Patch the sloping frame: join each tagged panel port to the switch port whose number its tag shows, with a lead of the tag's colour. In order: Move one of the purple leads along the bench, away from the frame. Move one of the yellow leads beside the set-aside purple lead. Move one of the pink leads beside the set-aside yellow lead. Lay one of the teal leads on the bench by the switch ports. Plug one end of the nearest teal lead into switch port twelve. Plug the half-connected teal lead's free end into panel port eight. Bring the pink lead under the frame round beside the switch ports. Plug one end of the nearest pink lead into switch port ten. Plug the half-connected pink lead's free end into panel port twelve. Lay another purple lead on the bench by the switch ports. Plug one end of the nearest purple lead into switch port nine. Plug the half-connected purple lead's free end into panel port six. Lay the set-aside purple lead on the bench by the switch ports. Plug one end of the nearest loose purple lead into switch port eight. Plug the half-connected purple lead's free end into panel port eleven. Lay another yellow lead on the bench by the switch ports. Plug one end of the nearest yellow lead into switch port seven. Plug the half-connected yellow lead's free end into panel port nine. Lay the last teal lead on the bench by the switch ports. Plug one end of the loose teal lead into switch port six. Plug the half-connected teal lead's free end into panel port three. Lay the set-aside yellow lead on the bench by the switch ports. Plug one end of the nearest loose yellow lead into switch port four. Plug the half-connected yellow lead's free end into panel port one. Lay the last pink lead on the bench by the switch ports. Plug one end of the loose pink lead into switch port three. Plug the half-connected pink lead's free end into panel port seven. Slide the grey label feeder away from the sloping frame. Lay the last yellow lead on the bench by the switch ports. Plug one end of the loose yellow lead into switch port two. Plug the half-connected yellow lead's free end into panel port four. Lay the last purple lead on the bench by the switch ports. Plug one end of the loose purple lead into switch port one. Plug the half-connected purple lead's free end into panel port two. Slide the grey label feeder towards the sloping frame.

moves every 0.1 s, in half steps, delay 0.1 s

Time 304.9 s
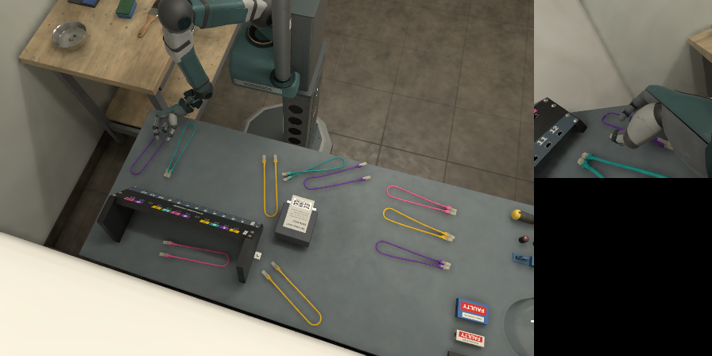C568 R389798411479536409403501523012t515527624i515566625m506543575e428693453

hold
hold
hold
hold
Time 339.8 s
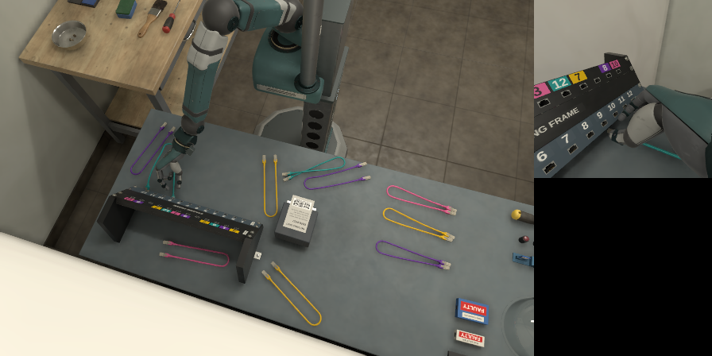C568 R405795361508574433401501489012t515528625i516566625m506544575e462686439

R499536503
R499520503
hold
hold
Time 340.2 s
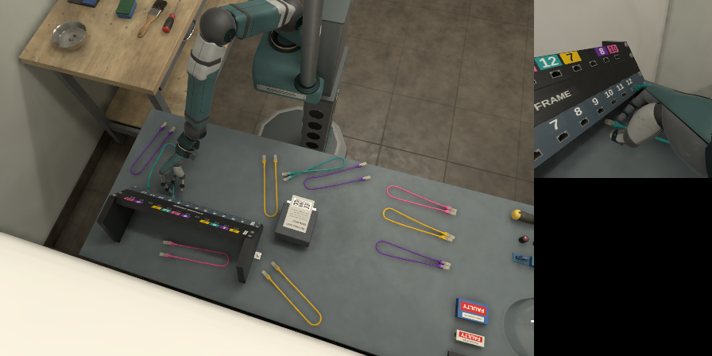C568 R405803362508574433401501489012t515528625i516566625m506544575e459691437

hold
hold
R496502495493504499500
R493506490487506500500
R490512487482508500500
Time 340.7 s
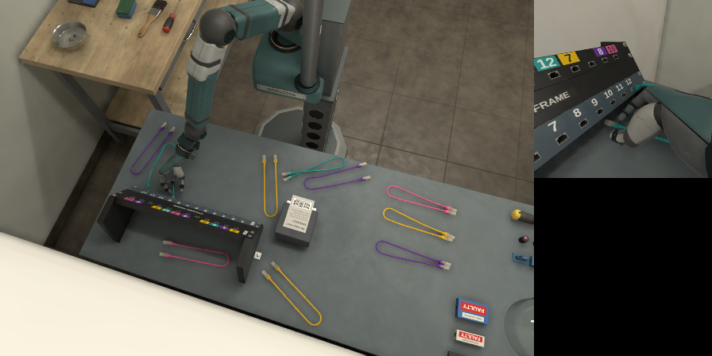C568 R404803361508573432400501490012t515528625i516566625m506544575e459692437

R489514485479510499500
R490516489484508499500
R496518495
R497516499
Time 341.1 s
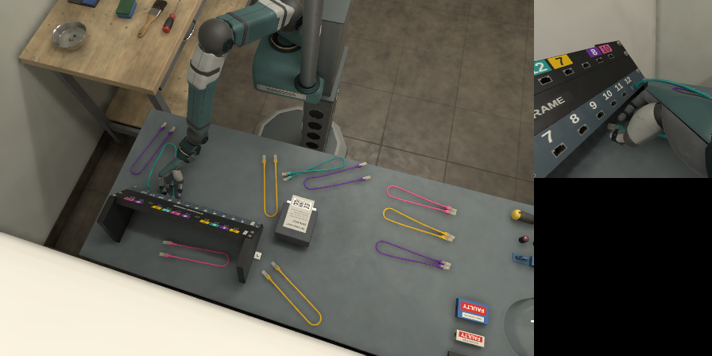C568 R402806358504563423400501496012t515528625i516566625m506544575e457698434

R500512500
R501508502
hold
hold
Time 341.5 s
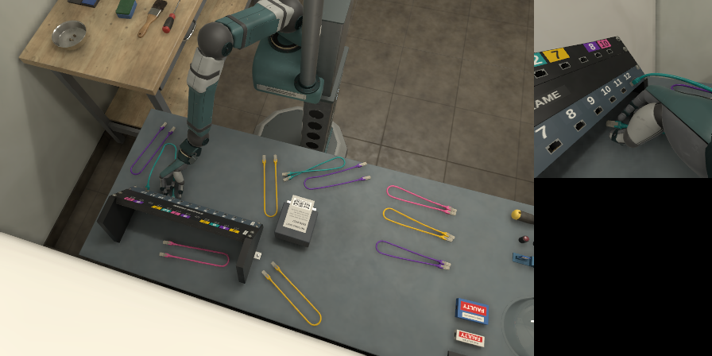C568 R402809358504563422400501496012t515528625i516566625m506544575e456700433

hold
Rt500506500i500495500
hold
Rt500506500i500495500
Rt499506500i500494500
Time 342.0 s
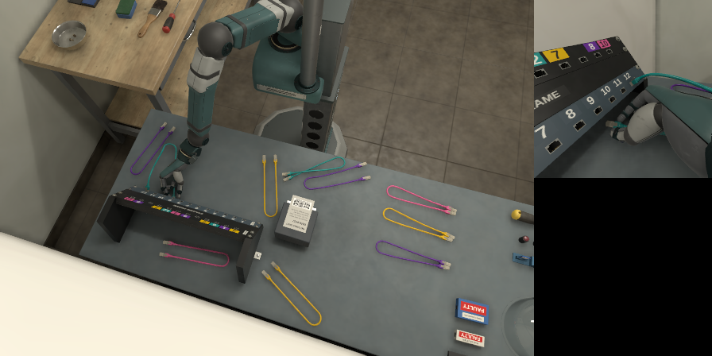C568 R402809358504563422400501496006t515532625i516563626m506544575e456700433

Rt499505500i500494500
R500500500i500499500
Rt501505498i501494498m500500499
Rt502510496i502490496m501500497
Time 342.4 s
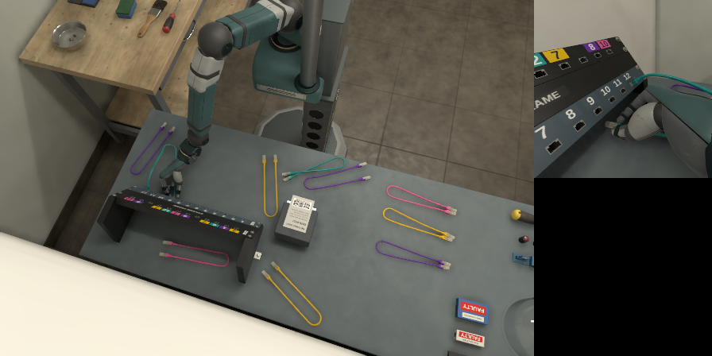C568 R402809358504563422400501496001t515536625i515560626m506544575e456700433

Rt502514494i503485494
Rm500500497
Rt501515495i502486495m500500497
Rm500500497
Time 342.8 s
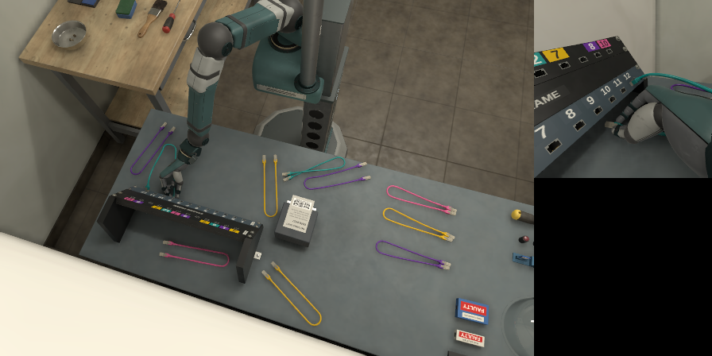C568 R402809358504563422400501496000t516537624i517558625m506544571e456700433

Rm500500497
hold
Ri502485495m500500497
hold
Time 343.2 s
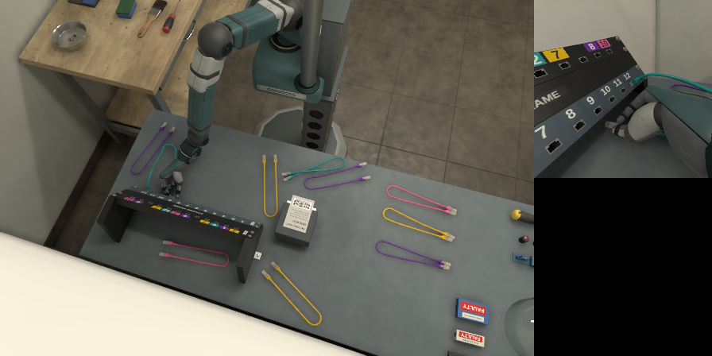C568 R402809358504563422400501496000t515537624i516558625m506544568e456700433

hold
Rm500500497
hold
hold
R501496506m500501498
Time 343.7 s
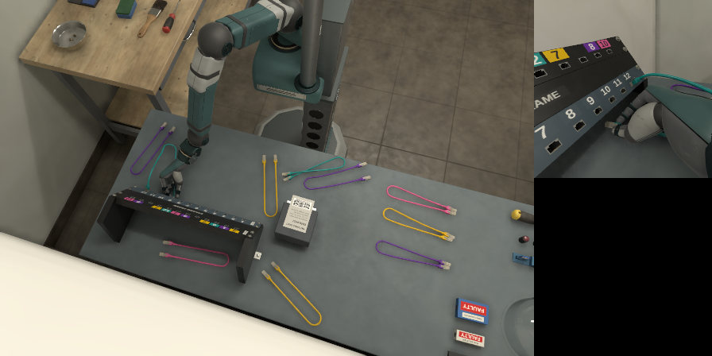C568 R402809358504563422400501496000t515537624i516558626m507544564e456700433

R500492513500502500500
R499490522
R500490529500504500500t502512496i502488495
R500490533500504500500t501507498i501492497
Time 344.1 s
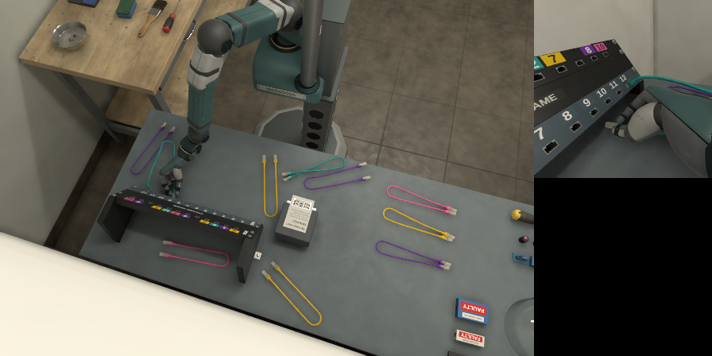C568 R402807361503563422400501497000t515537624i516558626m507545563e456698434

R500490533498504501500i501493497
R505486533494506501500i501493498
R510476531487508500500
R517462521478508499500
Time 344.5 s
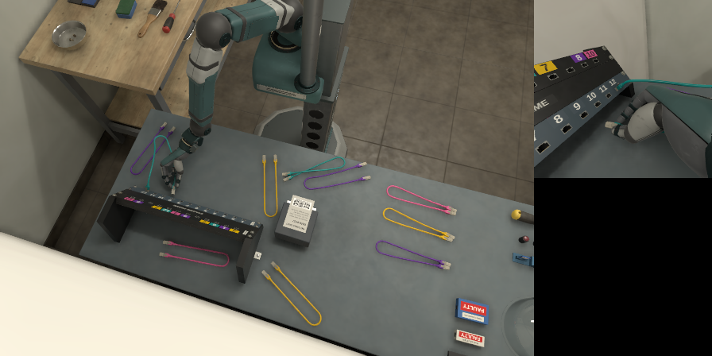C568 R402804368500561420400501501000t515537624i516559625m507545563e456695437

R520448510474508501500
R514432498483504501500
R506420489496500500500t501509498i502490497
R499418483506496499500t501509497
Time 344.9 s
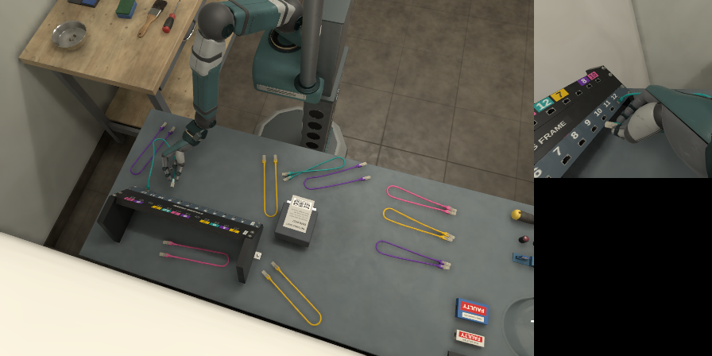C568 R405792369496549413400501505000t516537624i516559626m507545563e458689439

R496426482509496500500
R495444485508496498500t501507498i501492498
R498462490506498499500i501492497
R499480494
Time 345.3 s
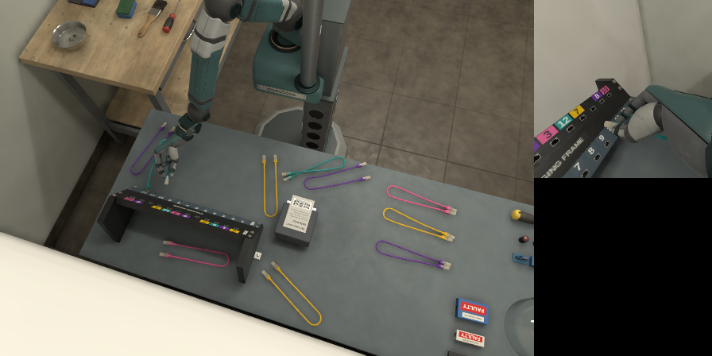C568 R404780367499553415400501503000t516537624i516559626m507545563e464678445

hold
R500498500
hold
hold
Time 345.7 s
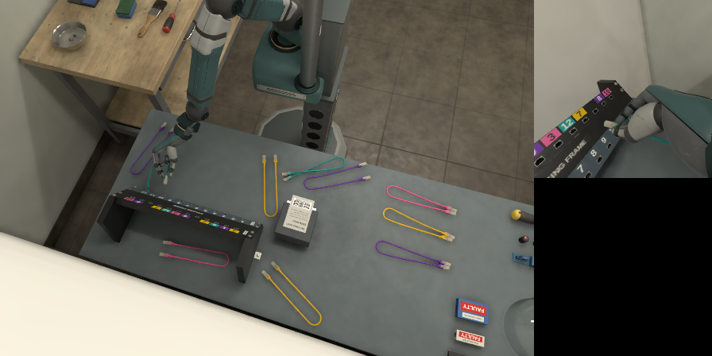C568 R404777366499554416400502502000t516536625i516558625m507545563e466676446

B498500500
B488500500
B473500499
B458500498
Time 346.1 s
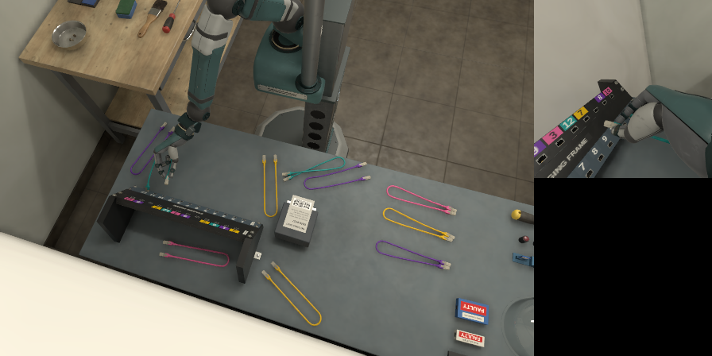C568 R406777365499554416400502502000t516536625i516558625m507545563e467676446

B448500497
B442500497
B441500496
B445500497
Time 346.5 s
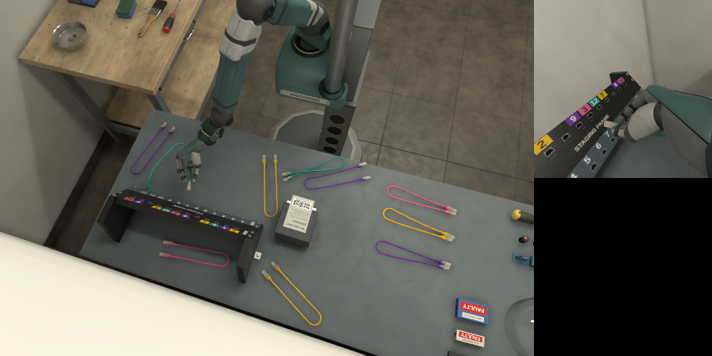C568 R424777360499554416400502502000t516536625i516558625m507545563e486676440

B454500497
B467500498
B484500499
hold
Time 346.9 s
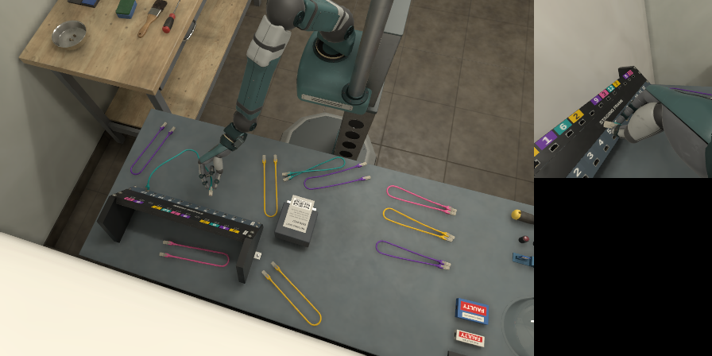C568 R443777355498554416400501503000t515536625i516558625m507545563e504676434

hold
R498500501 B500500500
R496498502
R483500506500504500500
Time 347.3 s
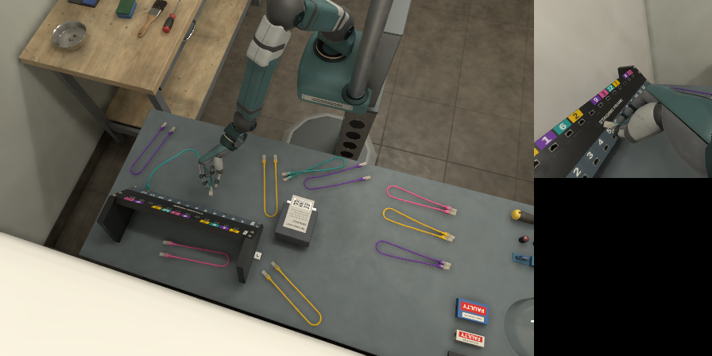C568 R443777355498554416400501504000t515536625i516558625m507545563e505676434

R461500512500506500500
R444500517500508500500
R432500521500512500500
R423502525500512500500
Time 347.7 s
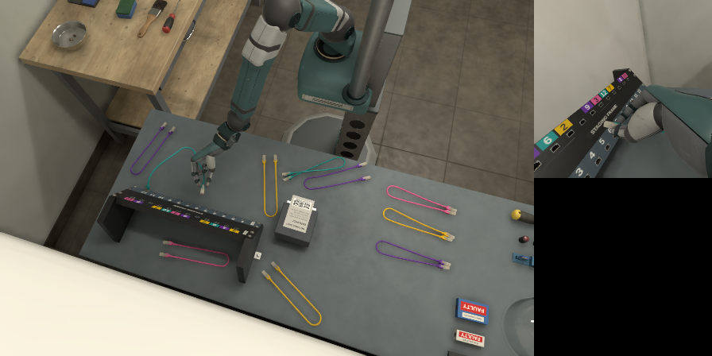C568 R434777357494554416400501508000t515536625i516558625m507545563e503678435

R416500528500512500500t502508497i500494498m500499501
R414500529500512500500
R418500528500512500500i501493498
R423500525500512500500i501492498
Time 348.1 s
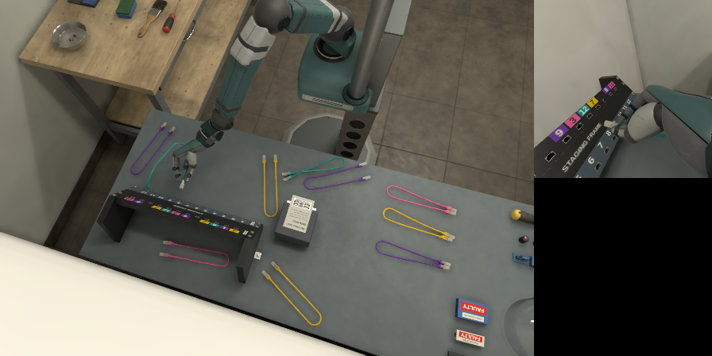C568 R417777362487554417401502517000t516537624i516559625m507545564e497682437

R435500522500510500500t501508498i501491497m500500499
R453500518
R469498514500504500500m500501499
R486500507
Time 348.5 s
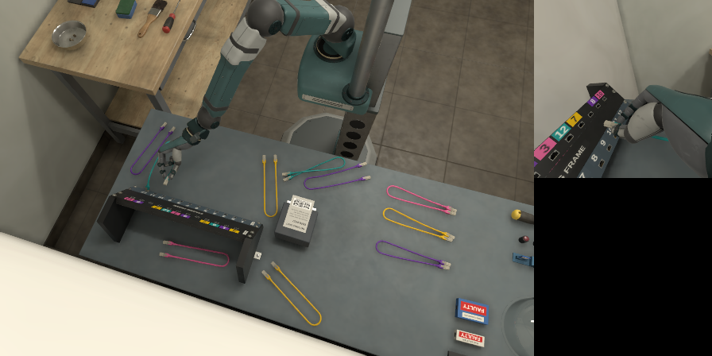C568 R405777365482555418403502522000t516537624i516558625m507545563e492686438

R495500504t501507498i501493498
hold
Rm500500501
hold
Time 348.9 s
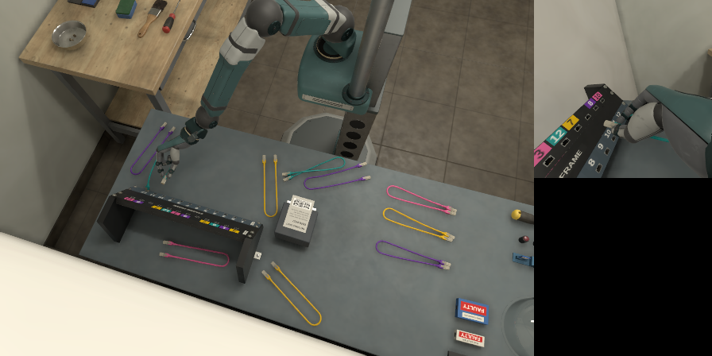C568 R404777366482555418403502523000t516537624i516558626m507545563e491686439

B499500500
B492500500
B478500501
B461500501
